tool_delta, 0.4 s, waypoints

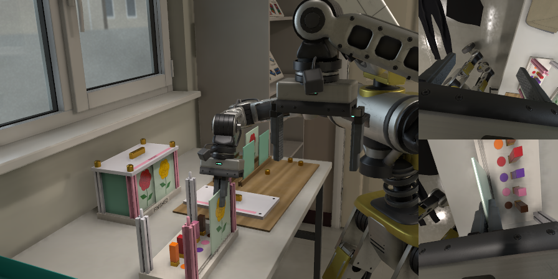R 8 473 1028, -11 97 -24, -92 0 40, 3. L 157 213 617, 0 100 0, -86 0 51, 110. Base. Camera 626, -1 28 96, 100 4 0

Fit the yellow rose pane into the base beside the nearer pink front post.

R492500508501501500497 L499500500500500500500 B500500500
